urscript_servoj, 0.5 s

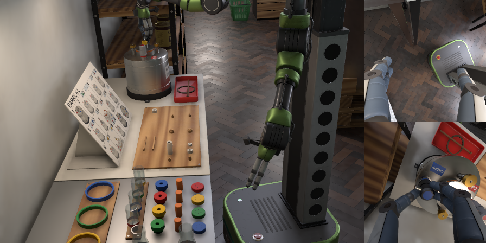R joints 37 19 84 -20 -72 -146, 501 -569 264, -2 7 -100, -35 93 7, 17, tips 0 -16 144, 12 17 146, -12 18 146. L joints 58 -5 64 15 -107 -8, 240 339 12, 21 -27 -94, -52 -84 12, 126, tips 0 75 145, 12 -74 147, -12 -74 147. Torso joints 817. Base. Camera 670 1498 868, -14 -87 -47, -98 19 -6
servoj([0.6378, 0.3232, 1.4674, -0.3414, -1.2593, -2.5470]) # right
rq_move(221) # right
set_thumb([0.000, -0.016, 0.144]) # right
set_index([0.012, 0.017, 0.146]) # right
set_middle([-0.012, 0.018, 0.146]) # right
servoj([1.0136, -0.0825, 1.1118, 0.2615, -1.8665, -0.1382]) # left
rq_move(0) # left
set_thumb([0.000, 0.075, 0.145]) # left
set_index([0.012, -0.074, 0.147]) # left
set_middle([-0.012, -0.074, 0.147]) # left
set_torso([0.817])
set_base([0.000, 0.000, 0.0000])

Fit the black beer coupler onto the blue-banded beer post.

servoj([0.6369, 0.3215, 1.4465, -0.3442, -1.2376, -2.5384]) # right
rq_move(252) # right
set_thumb([0.000, 0.017, 0.126]) # right
set_index([0.012, -0.016, 0.127]) # right
set_middle([-0.012, -0.013, 0.129]) # right
servoj([1.0129, -0.0827, 1.1122, 0.2618, -1.8664, -0.1373]) # left
set_base([0.000, 0.000, -0.0004])
